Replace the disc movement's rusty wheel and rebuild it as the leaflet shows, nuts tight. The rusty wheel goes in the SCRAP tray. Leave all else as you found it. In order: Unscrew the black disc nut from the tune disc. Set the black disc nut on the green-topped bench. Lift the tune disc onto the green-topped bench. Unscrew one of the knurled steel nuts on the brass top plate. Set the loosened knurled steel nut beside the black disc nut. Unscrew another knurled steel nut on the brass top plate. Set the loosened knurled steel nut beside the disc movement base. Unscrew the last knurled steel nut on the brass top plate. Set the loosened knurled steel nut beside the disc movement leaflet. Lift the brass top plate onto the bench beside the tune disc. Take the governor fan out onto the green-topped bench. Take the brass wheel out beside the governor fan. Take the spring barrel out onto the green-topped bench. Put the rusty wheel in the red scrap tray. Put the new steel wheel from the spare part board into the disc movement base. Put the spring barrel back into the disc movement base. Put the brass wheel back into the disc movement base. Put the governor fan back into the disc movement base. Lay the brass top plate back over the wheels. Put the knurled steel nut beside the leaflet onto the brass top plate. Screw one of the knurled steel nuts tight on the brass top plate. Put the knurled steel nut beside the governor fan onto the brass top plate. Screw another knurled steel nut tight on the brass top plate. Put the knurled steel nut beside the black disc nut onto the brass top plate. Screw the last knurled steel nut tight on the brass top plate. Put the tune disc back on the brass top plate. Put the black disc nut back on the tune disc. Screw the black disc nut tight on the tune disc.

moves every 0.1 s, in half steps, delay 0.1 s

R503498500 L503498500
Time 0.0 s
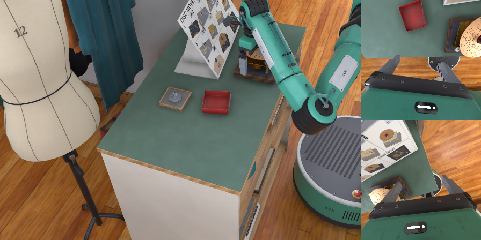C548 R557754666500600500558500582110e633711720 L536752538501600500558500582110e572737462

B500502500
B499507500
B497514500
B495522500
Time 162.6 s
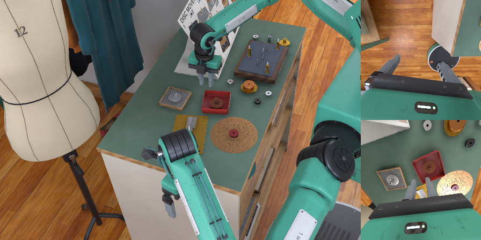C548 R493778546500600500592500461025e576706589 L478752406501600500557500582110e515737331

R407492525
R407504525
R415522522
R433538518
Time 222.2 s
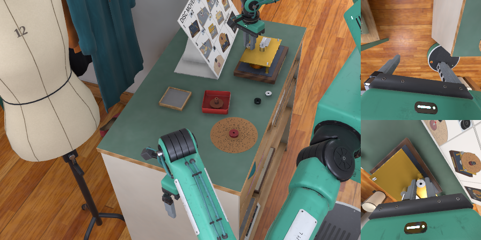C548 R541785604500600500440500580030e630703613 L478752406501600500557500582110e515737331

hold
R503498500499492499500
R503498500500454500500
R503500500500412500500
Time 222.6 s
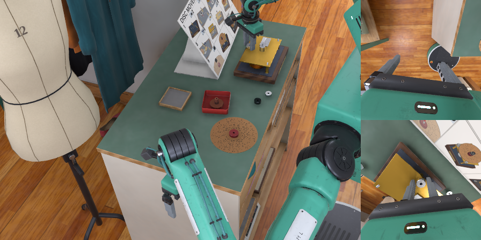C548 R541785604500600500446500584030e630703613 L478752406501600500557500582110e515737331

R503500500500394500500
R501498501499392501500e500510503
R503498500499390501500
R503498500499390501500
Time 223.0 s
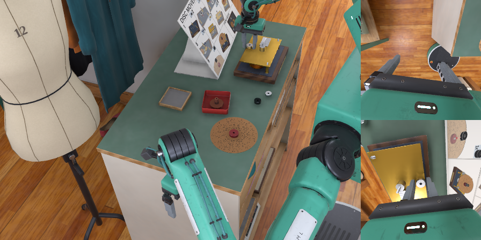C548 R541785604500600500403500526030e631706614 L478752406501600500557500582110e515737331

R503500500500390500500
R503500500501392501500e499508501
R503500500499390501500
R501496499499390501500
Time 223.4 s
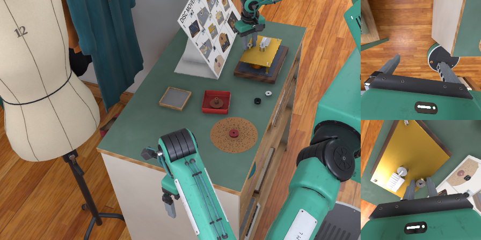C548 R541786604500600500416500446030e631708614 L478752406501600500557500582110e515737331

R501498499499392501500e500510503
R503500500500390500500
R501498501500392500500
R503498500499392501500e499506501
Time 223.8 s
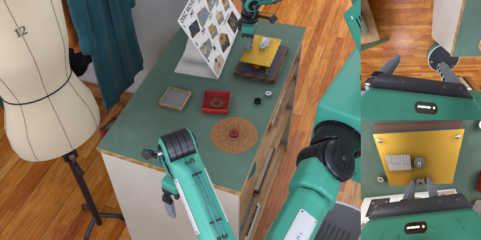C548 R541785604500600500484500401030e632711615 L478752406501600500557500582110e515737331

R503498500499390501500
R503498500499390501500
R503500500499392501500e499510501
R503500500500392500500
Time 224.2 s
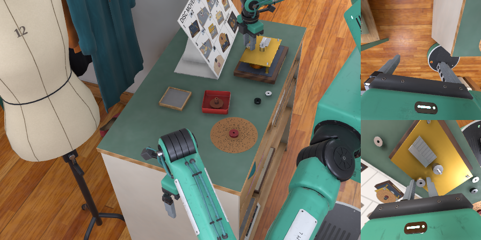C548 R541785604500600500562500422030e632713616 L478752406501600500557500582110e515737331

R501498499500390500500
R501498499499392501500e499508501
R503498500499390501500
R503498500500392500500e497502500
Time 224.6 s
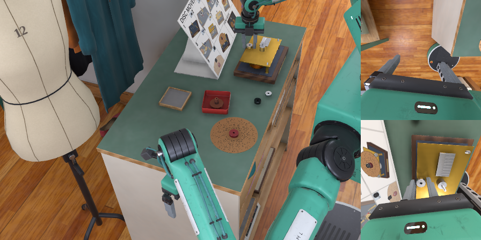C548 R541785604500600500600500494030e633715616 L478752406501600500557500582110e515737331

R503500500500392500500
R501498499500390500500
R503498500500392500500e499506501
R503500500499400501500
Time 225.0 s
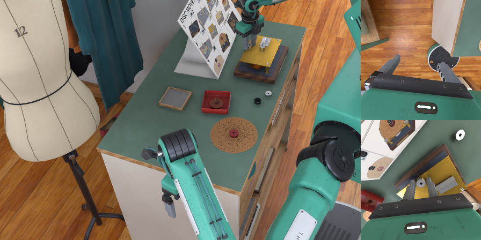C548 R541785604500600500571500570030e633716616 L478752406501600500557500582110e515737331

R503500500499436501500
R501498501500478500500
hold
R501498499500500500469
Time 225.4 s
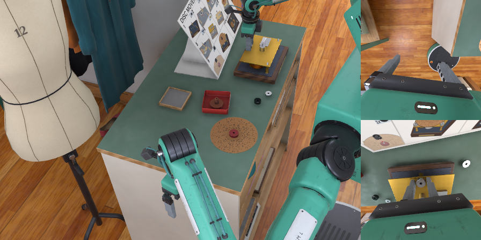C548 R541785604500600500531500595030e633717616 L478752406501600500557500582110e515737331

hold
hold
hold
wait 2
R503500500500546500500
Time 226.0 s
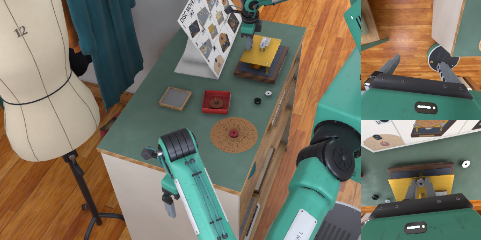C548 R541785604500600500531500595023e633717616 L478752406501600500557500582110e515737331

R503500500500594500500e496494499
R503500500501608499500
R503500500501608499500e494488497
R501500499501608499500
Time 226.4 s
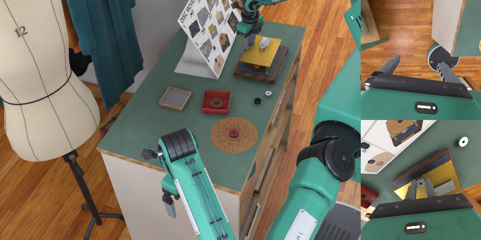C548 R541785604500600500577500564023e633716616 L478752406501600500557500582110e515737331

R501500499501608499500
R501498499501608499500
R501498499501608499500e496492499
R501498499500610500500
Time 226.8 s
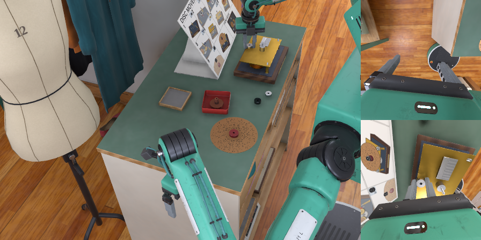C548 R541785604500600500599500488023e633715616 L478752406501600500557500582110e515737331

R501500499500608500500e494488497
R501500499501610499500
R501500499501610499500
R501500499500610500500e496492499
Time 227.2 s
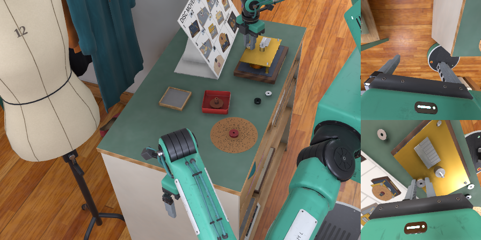C548 R541785604500600500557500418023e632712615 L478752406501600500557500582110e515737331

R501500499500610500500
R501500499500608500500
R501500499500608500500e494490497
R500500500501610499500
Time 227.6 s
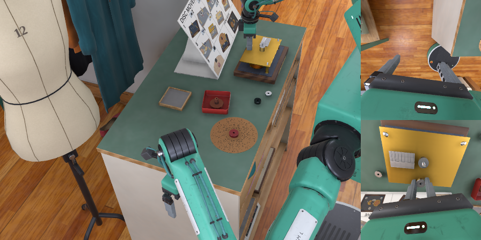C548 R541785604500600500478500403023e632711615 L478752406501600500557500582110e515737331

R500500500501610499500
R500500500501610499500e493488496
R500500500501608499500
R501500501501608499500
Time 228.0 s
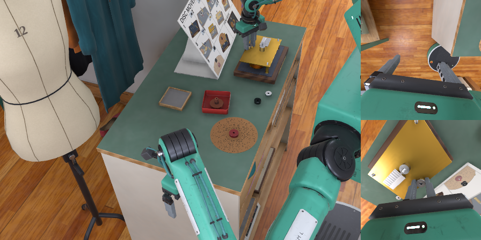C548 R541785604500600499412500452023e631708614 L478752406501600500557500582110e515737331

R503500500501608499500e493486496
R503500500501610499500
R503500500501610499500
R503500500501610499500
